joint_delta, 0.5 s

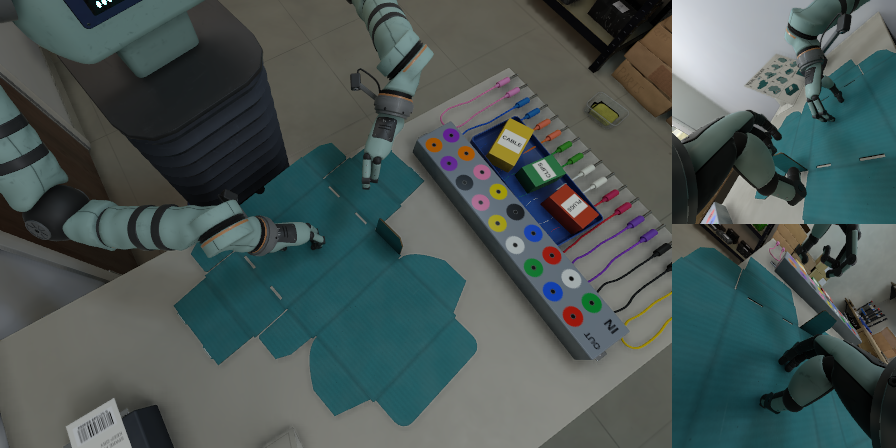R joints 26 19 -34 96 63 -80 5, 433 -34 15, 1 0 -100, 51 86 0, 45, tips 13 10 105, 18 69 106, 3 68 105. L joints 16 35 -19 109 82 -64 -11, 446 134 100, 20 -29 -94, -52 78 -35, 29, tips 13 -11 91, 13 -68 92, 5 -36 62. Torso joints 344. Base. Camera 638 -114 697, -26 22 -94, 66 75 0

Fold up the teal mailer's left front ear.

R492496496483490519484485t503509500i500497500m500498501 L303556535648485538461499t500500500i500500500m500501500 B500500500
